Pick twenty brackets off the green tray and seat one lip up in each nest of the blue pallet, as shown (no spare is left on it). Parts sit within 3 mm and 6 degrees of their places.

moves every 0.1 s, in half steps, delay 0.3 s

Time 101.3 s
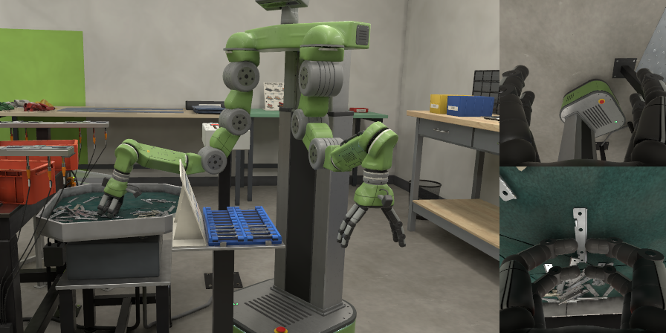C511 R373627672466594502494500400006t519488631i518511631m482508631r482490631e466578699 L578599541500600500401500490126t518574647i518426647m482426647r482574647e560556614

R500496503t500504498i500494497m500496496r500504496
R501488501
R501472501t500505498i500493497m500494497r500505497
R501462501t500504499i500494498m500496499r500503499
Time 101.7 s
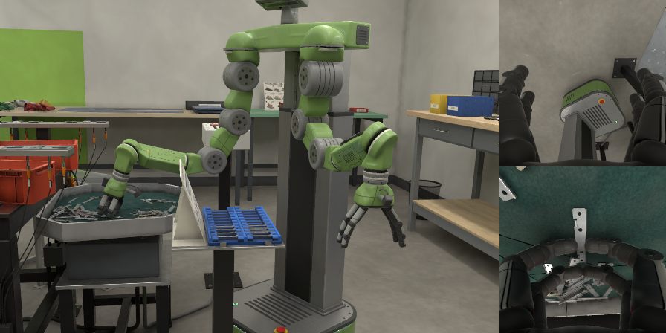C511 R373627672466594502494500400007t519488630i518510630m482506631r482493631e466578699 L578599541500600500401500490126t518574647i518426647m482426647r482574647e560556614

R500470503500502500500i500495498m500497499r500502499
hold
hold
R500500500
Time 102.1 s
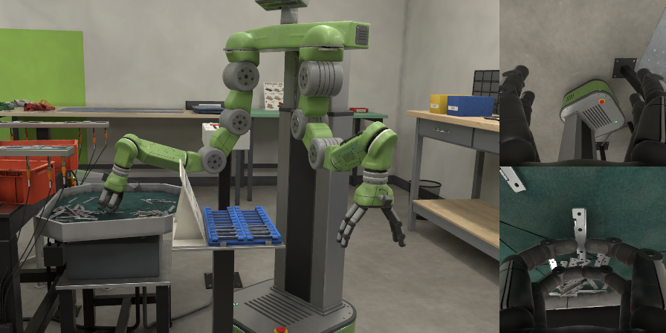C511 R374621672466594502494500400006t519488631i518510631m482505630r482493630e465577699 L578599541500600500401500490126t518574647i518426647m482426647r482574647e560556614

R504496498
R515484490
R530470479500498500500
R556464457500496500500
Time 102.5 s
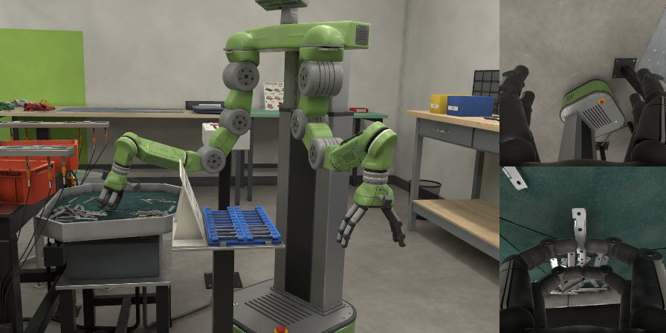C511 R373621672466594503494500400006t519488631i518510631m482505630r482493630e465577699 L578599541500600500401500490126t518574647i518426647m482426647r482574647e560556614

R583468438500496500500t500504497r500503498
R598478424500494500500i500494497m500496498r500504498
R605486420500494500500t500505496m500495497r500505497
R605488420500494500500i500492496r500506497
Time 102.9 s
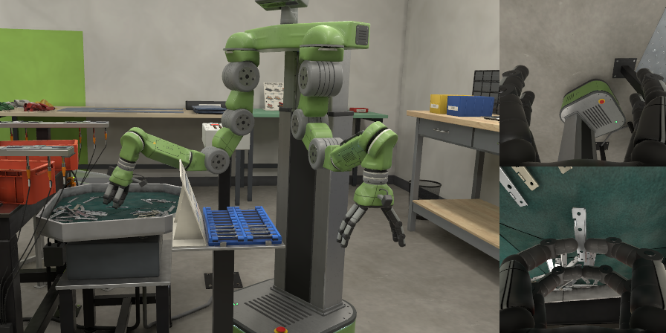C511 R382615665465594502495500400006t519488631i518510631m482505630r482493630e468577698 L578599541500600500401500490126t518574647i518426647m482426647r482574647e560556614

R606486424499492499500t499506496m500494496
R609470438499492499500i500491495m500493496r500507496
R613454455499492499500
R618450473499492499500
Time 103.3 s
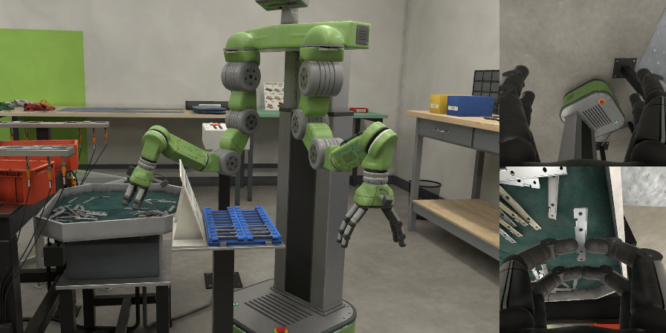C511 R403611648464593501500501400006t519488631i518510631m482505630r482493630e478579697 L578599541500600500401500490126t518574647i518426647m482426647r482574647e560556614

R624458490500492500500
R629472497500492500500
R632482499500492500500
R633490498500494497500
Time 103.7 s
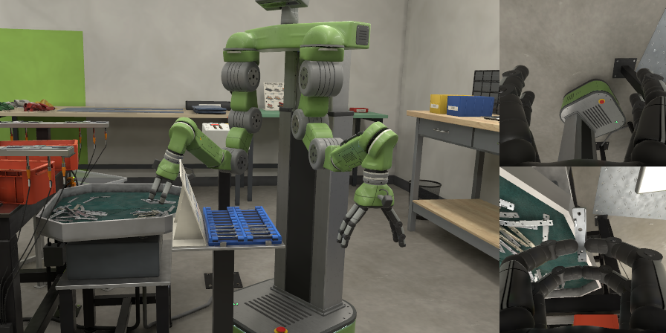C511 R431602640463593498506500400006t518488631i518510631m482505630r482493630e487578701 L578599541500600500401500490126t518574647i518426647m482426647r482574647e560556614

R631492494500494497500
R621490470501494499500
R608490442
R584494409500498497500
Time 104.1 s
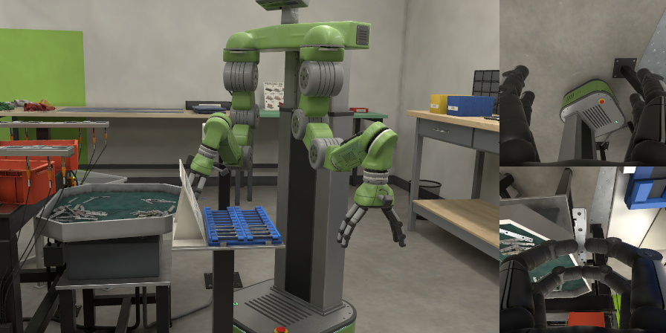C511 R455599639463593496510500401006t518488631i518510631m482505630r482493630e491577707 L578599541500600500401500490126t518574647i518426647m482426647r482574647e560556614

R561498387
R538498374
R525498373
R515498375
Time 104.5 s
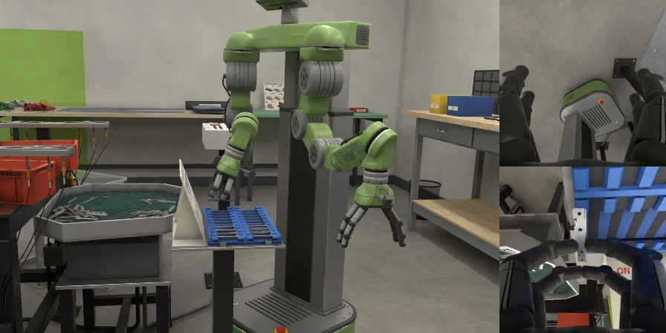C511 R476597621463593496513501401006t518488631i518510631m482505630r482493630e493571693 L578599541500600500401500490126t518574647i518426647m482426647r482574647e560556614

R507502387
R497514415
R490524447
R489526474
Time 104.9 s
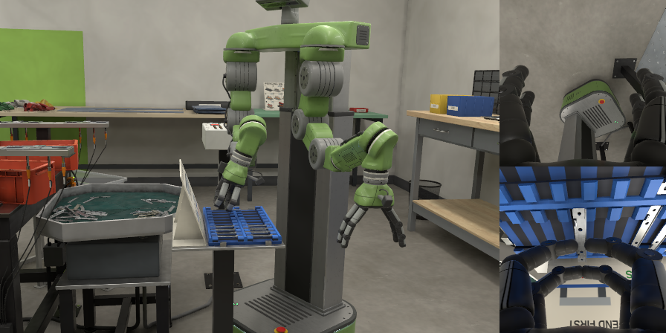C511 R480598595463593497512501401006t518488631i518510631m482505630r482493630e496568669 L578600541500600500401500490126t518574647i518426647m482426647r482574647e560556614

R494520489
R497512497
Ri499492496m500495497r500506497
Rt501504497i499494497m500497498r500503498
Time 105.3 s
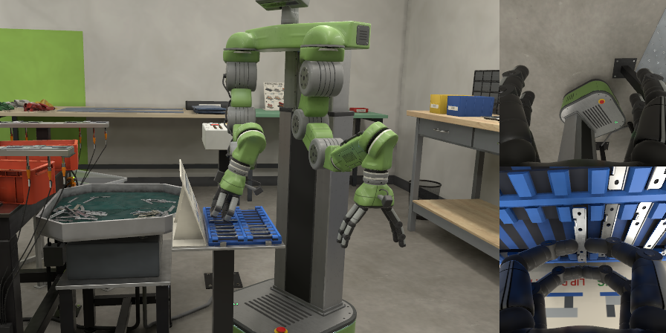C511 R478603587464593496512501401006t518488631i518510631m482505630r482493630e495567663 L578599541500600500401500490126t518574647i518426647m482426647r482574647e560556614

Rt501503498i499495498m500498499r500502499
Ri499497498
R500496503t500501500i500499500m500499500r500501500
Rt499500500i500501500m500500499r500500499
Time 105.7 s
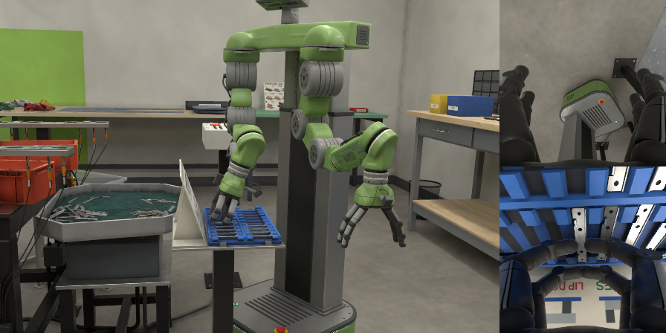C511 R478604587464593495513500401006t518488631i518510631m482505630r482493630e495568664 L578599541500600500401500490126t518574647i518426647m482426647r482574647e560556614

R500496503t499499500i500502500m500501500r500499500
R500496503t500497500i500503500m500502500r500498500
R499494501t500494500i500506500m500509500r500493500
R502492504t500492500i500509500m500513501r500489501
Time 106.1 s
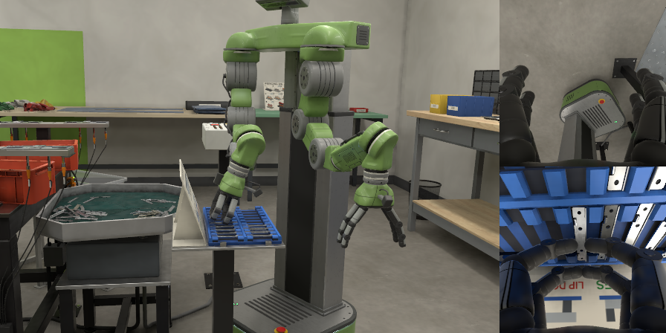C511 R478603587464593495513500401006t518488631i518510631m482506630r482492630e495568664 L578599541500600500401500490126t518574647i518426647m482426647r482574647e560556614

R506478517t500495499
R511466538
R508472576m500503500r500497500 L500498503
R503486612
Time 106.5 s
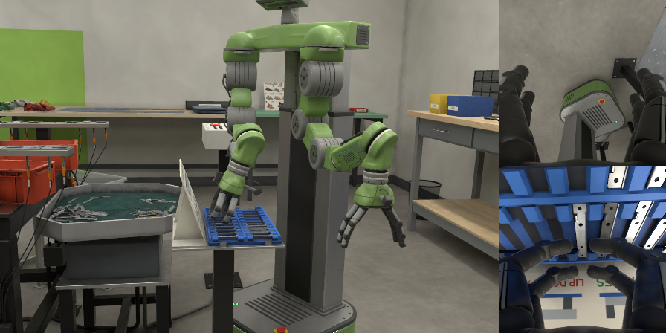C511 R478602588464593495513500401020t518481631i518517631m482515630r482485630e495568664 L578600541500600500401500490126t518574647i518426647m482426647r482574647e560556614

R491496631
R481498635
R467502633
R451502626
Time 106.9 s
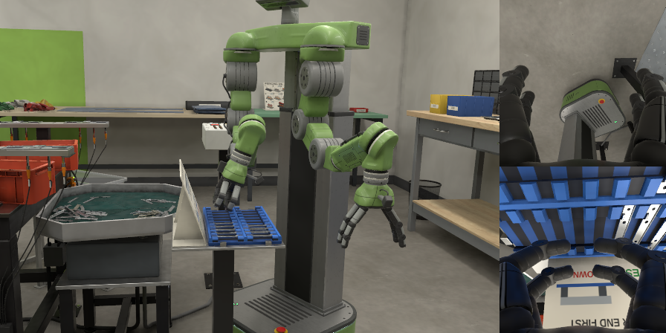C511 R479597605464593494513499401024t518480630i518520631m482519631r482480631e495570675 L578600541500600500401500490126t518574647i518426647m482426647r482574647e560556614

R425506602504504501500
R400510576504508501500
R378514543503510503500
R368514519501512501500
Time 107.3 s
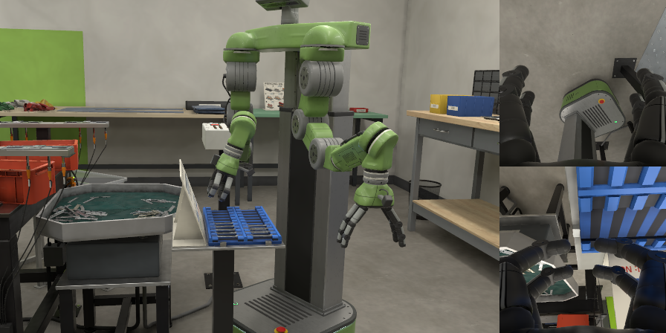C511 R469597633464593494513499401024t518480630i518520631m482520631r482480631e492573706 L578599541500600500401500490126t518574647i518426647m482426647r482574647e560556614

R363514509501512501500
R363516509501512501500
R365526511500512503500
R369540515500514503500
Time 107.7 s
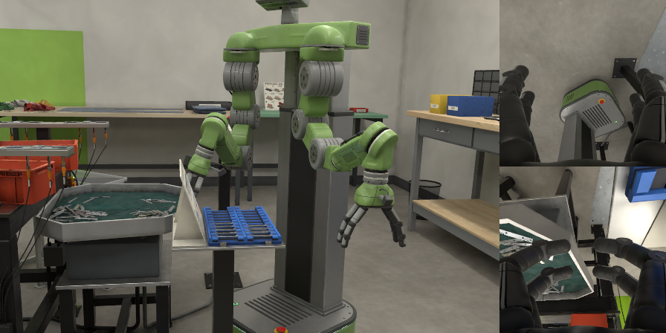C511 R442600639465593498505500400024t518480630i518520631m482520631r482480631e490577704 L578600541500600500401500490126t518574647i518426647m482426647r482574647e560556614

R375550529500514503500
R383548544499512504500
R386532561499512504500
R387512572500514503500
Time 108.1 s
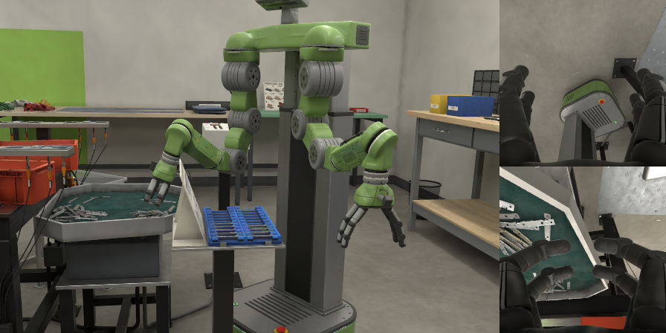C511 R418607642465593502497501400024t518480630i518520631m482520631r482480631e484578698 L578600541500600500401500490126t518574647i518426647m482426647r482574647e560556614

R385502576500514503500
R385500576499514501500
R384500578499514501500
R384500578500514503500
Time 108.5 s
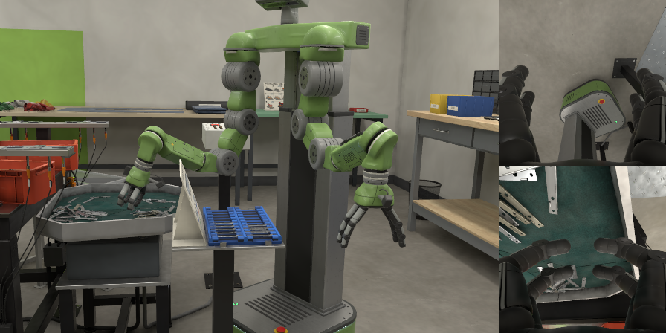C511 R392612656464593505487500401024t518480630i518520631m482520631r482480631e473578696 L578599541500600500401500490126t518574647i518426647m482426647r482574647e560556614

R384502578500512503500
R387506575500512503500
R391514573500510503500
R401522566500508503500
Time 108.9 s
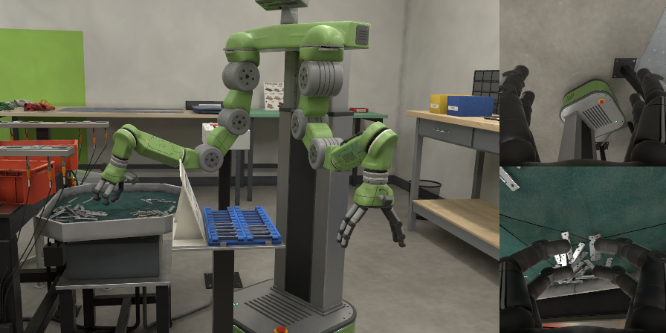C511 R371613670465593508478500402024t518480630i518520631m482520631r482480631e462575695 L578599541500600500401500490126t518574647i518426647m482426647r482574647e560556614

R425528551
R456526533500504503500
R482516516
R495504506
